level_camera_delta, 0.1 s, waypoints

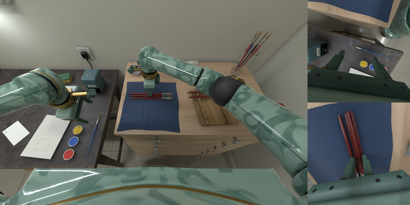R -18 483 368, 0 100 -1, 0 1 100, 21. L -279 425 222, 0 98 18, 0 18 -98, 79. Base. Head 0 58. Camera 1338, 0 85 53, 100 0 0

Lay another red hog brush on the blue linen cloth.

R500492500500500500500 L501500500500499500500 B500500500 E499500
